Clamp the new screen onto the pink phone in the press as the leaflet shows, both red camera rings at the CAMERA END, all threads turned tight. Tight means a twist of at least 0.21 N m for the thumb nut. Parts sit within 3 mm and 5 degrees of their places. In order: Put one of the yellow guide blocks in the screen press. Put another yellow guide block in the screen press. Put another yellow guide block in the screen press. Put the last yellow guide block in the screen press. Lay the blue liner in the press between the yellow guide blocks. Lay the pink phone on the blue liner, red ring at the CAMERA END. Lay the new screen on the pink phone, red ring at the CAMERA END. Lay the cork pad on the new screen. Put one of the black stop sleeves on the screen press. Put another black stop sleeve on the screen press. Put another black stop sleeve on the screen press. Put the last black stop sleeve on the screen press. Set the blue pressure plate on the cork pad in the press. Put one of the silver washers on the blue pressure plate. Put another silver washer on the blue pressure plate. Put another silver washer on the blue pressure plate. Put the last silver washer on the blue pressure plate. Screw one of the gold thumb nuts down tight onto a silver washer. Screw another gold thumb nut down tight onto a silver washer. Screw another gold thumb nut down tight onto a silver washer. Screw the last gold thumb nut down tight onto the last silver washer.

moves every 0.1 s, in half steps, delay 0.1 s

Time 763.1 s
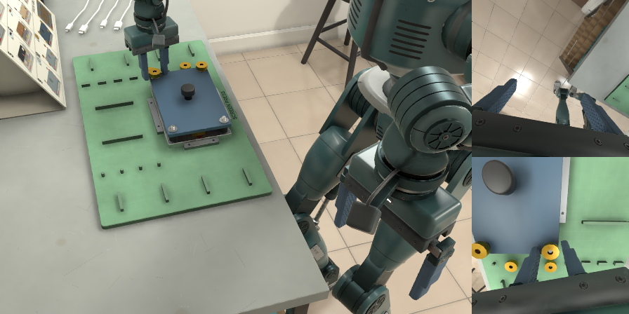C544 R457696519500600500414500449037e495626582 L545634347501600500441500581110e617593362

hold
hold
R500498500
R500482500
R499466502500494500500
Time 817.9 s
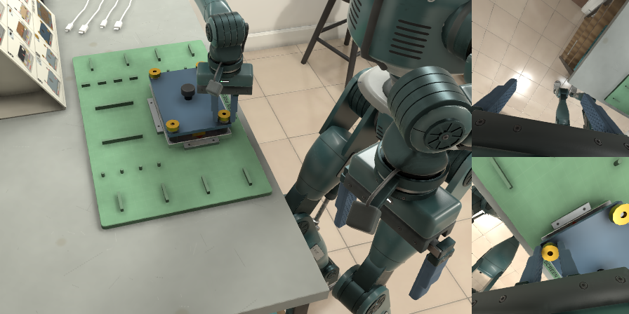C544 R498696481500600500400500501025e479637554 L545634347501600500441500581110e617593362

hold
R500500500500528500500
R500500500500574500500e500500500
R500500500500608500500
R500500500500620500500
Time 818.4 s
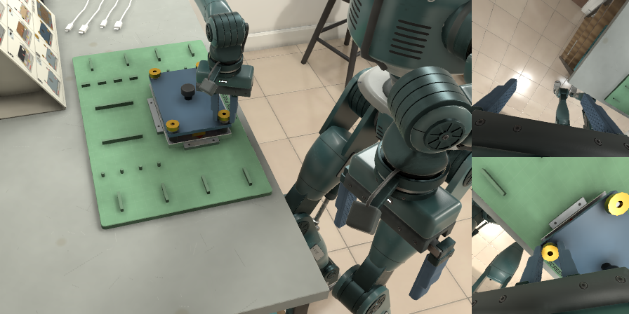C544 R498696481500600500406500534025e479638554 L545634347501600500441500581110e617593362

R500500500500620500500
R500500500500620500500
R500500500500622500500
R500500500500620500500
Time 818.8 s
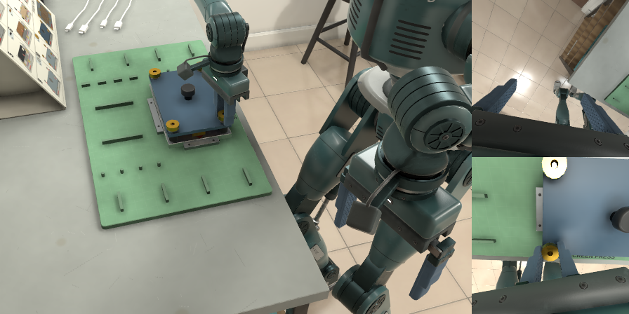C544 R498697481499600500456500590025e480640554 L545634347501600500441500581110e617593362

R500500500501620498500
R500500500501622498500
R500500500500622500500e502506501
R500500500500622500500
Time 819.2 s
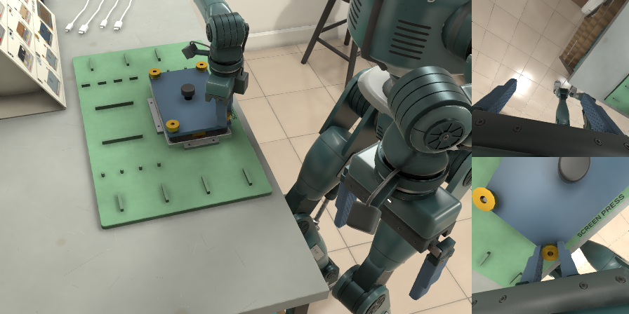C544 R498697481500600500541500591025e481643554 L545634347501600500441500581110e617593362

R500500500500620500500
R500500500500622500500
R500500500500622500500
R500500500501622498500
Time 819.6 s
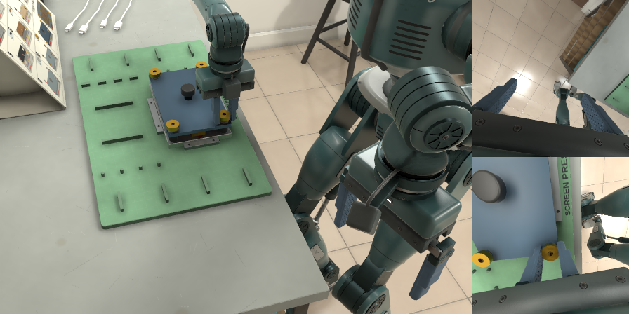C544 R498697481499600500599501516025e482646554 L545634347501600500441500581110e617593362

R500500500501620498500
R500500500500622500500
R500500500500622500500
R500500500501622498500
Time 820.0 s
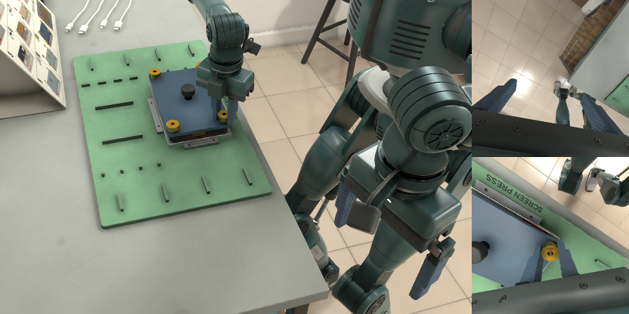C544 R498697481499600500582500443025e483648554 L545634347501600500441500581110e617593362

R500500500501622498500e504510499
R501500498500622500500
R501500498500620500500
R501500498500620500500
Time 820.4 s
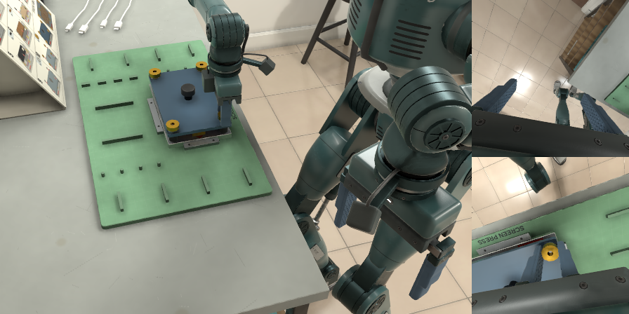C544 R498697481499600500508500400025e484651554 L545634347501600500441500581110e617593362

R501500498500622500500
R501500498498622499500
R501500498498596499500
R501500498500548500500
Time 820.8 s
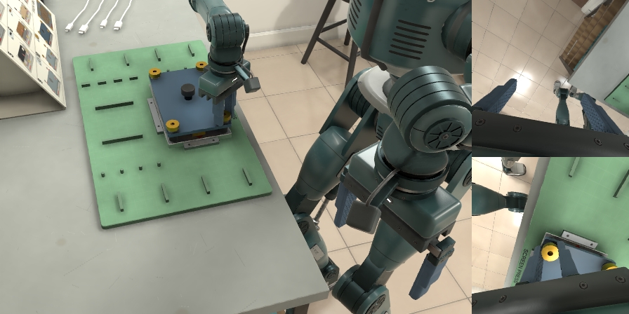C544 R498697481499600500423499437025e487656554 L545634347501600500441500581110e617593362

R501500498500514500500
hold
hold
R501500498498498499510
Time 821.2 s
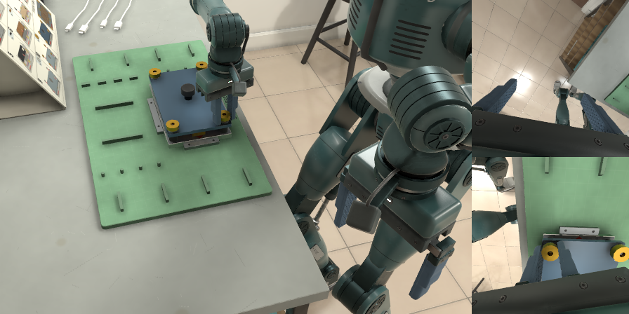C544 R498697481499600500415500447025e487657554 L545634347501600500441500581110e617593362

R501500498498498499509
R501500498
hold
R500500500500474500500
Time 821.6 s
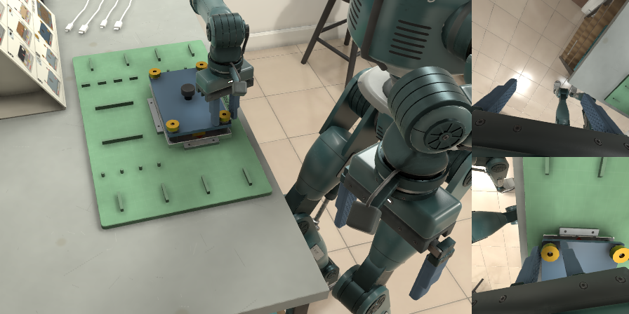C544 R498697481500600499415499447034e487656554 L545634347501600500441500581110e617593362

R500500500500430500500
R500500500500396500500
R500498500500386500500
R499498502499384502500
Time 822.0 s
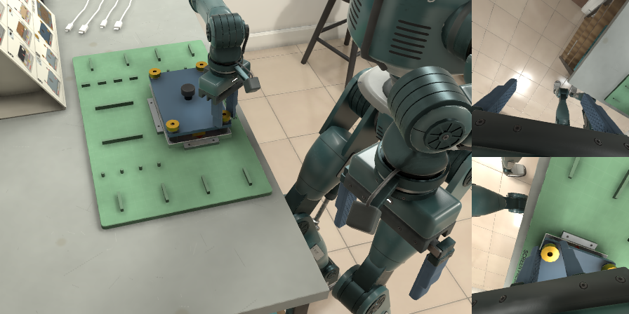C544 R498697481500600499455499411034e485654554 L545634347501600500441500581110e617593362

R499498502499382502500e489476501
R500500500500382500500
R500500500500384500500
R500500500500384500500
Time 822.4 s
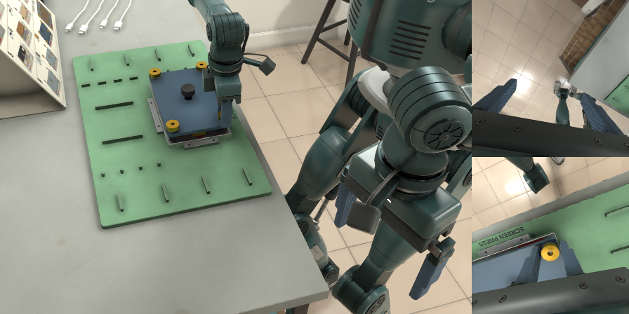C544 R498696481500600500527500404034e484650554 L545634347501600500441500581110e617593362

R500500500500382500500
R500500500500384500500
R500500500500384500500
R500500500500384500500
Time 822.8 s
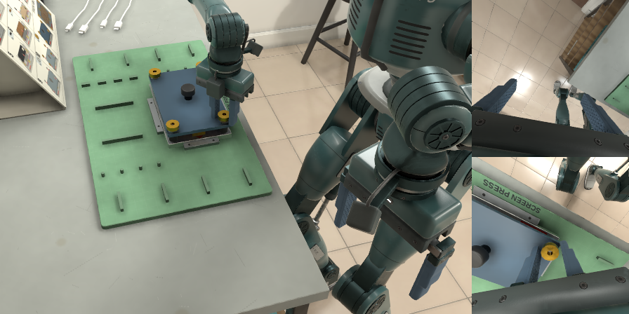C544 R498697481500600500594500465034e482647554 L545634347501600500441500581110e617593362

R500500500500382500500
R500500500498384499500e495480503
R500500500498384499500
R500500500500384500500
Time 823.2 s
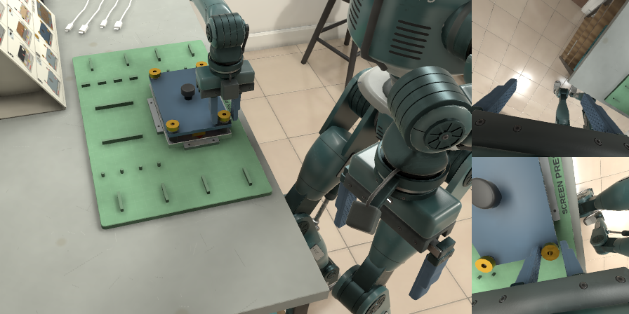C544 R498697481500600500592500538034e481645554 L545634347501600500441500581110e617593362

R500500500500384500500
R500500500500382500500
R499500502500384500500
R500500500500384500500
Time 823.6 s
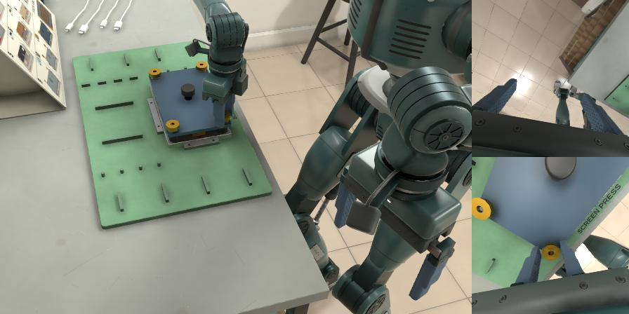C544 R498697481500600500533500595034e480642554 L545634347501600500441500581110e617593362

R500500500500384500500
R500500500500384500500
R500500500500384500500
R500500500500384500500
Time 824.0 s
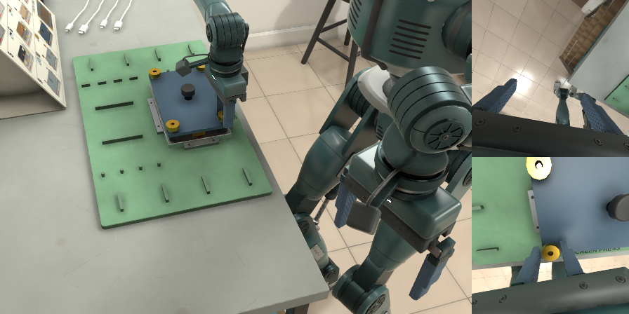C544 R498697481499600500451500587034e480640554 L545634347501600500441500581110e617593362

R500500500500382500500e494482498
R500500500500408500500
R500500500500454500500
hold
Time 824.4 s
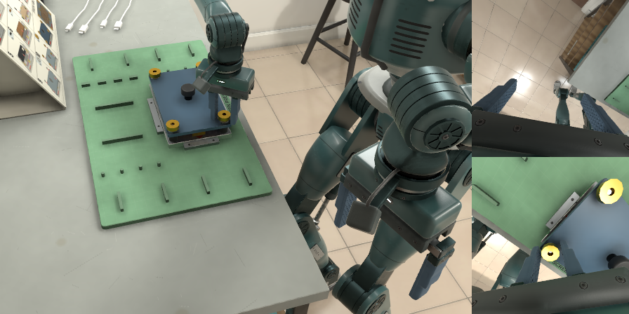C544 R498697481499600500404499527034e479637553 L545634347501600500441500581110e617593362

hold
R500500500500500500466
hold
hold
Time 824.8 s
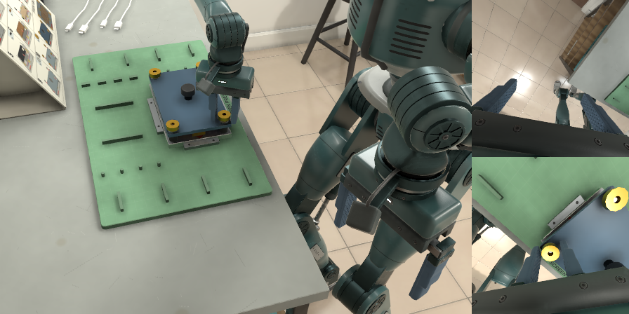C544 R498697481499600500402499522026e479637553 L545634347501600500441500581110e617593362

hold
R500500500500508500500
R500500500500546500500
R500500500500590500500
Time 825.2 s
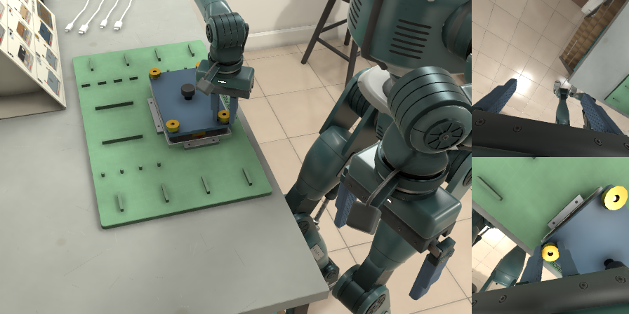C544 R498697481499600500406500534025e479637553 L545634347501600500441500581110e617593362

R500500500500612500500
R500500500500616500500
R500500500500618500500
R500500500500618500500
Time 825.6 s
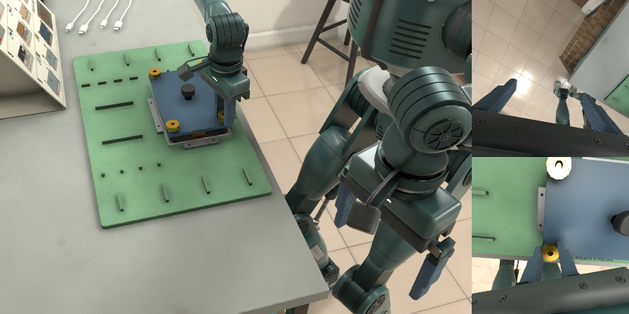C544 R498697481499600500452500588025e480639554 L545634347501600500441500581110e617593362

R500500500500616500500
R500500500500616500500
R500500500500616500500e502506501
R500500500500618500500
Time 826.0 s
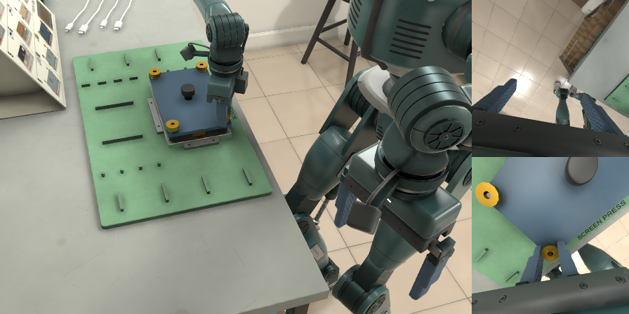C544 R498697481499600500534500594025e481642554 L545634347501600500441500581110e617593362

R500500500500618500500
R500500500500618500500
R500500500500616500500
R500500500500616500500
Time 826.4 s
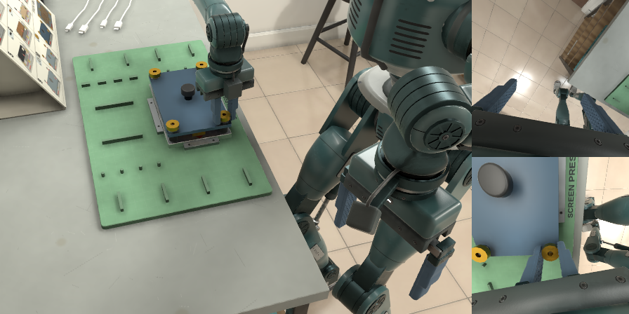C544 R498697481499600500593501537025e481644554 L545634347501600500441500581110e617593362

R500500500500616500500
R500500500500616500500
R501500498500616500500
R501500498500618500500e502508501
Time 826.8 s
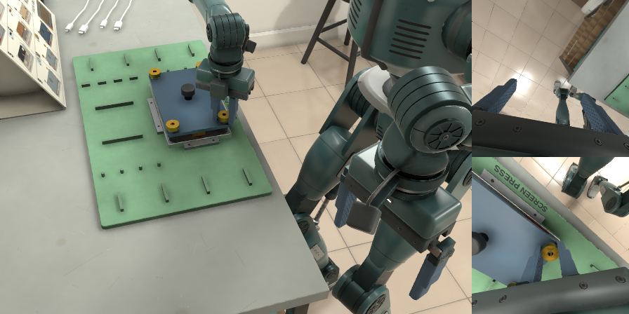C544 R498697481499600500590501455025e483647554 L545634347501600500441500581110e617593362

R501500498500618500500
R500498500500616500500
R500498500500616500500
R500498500500616500500
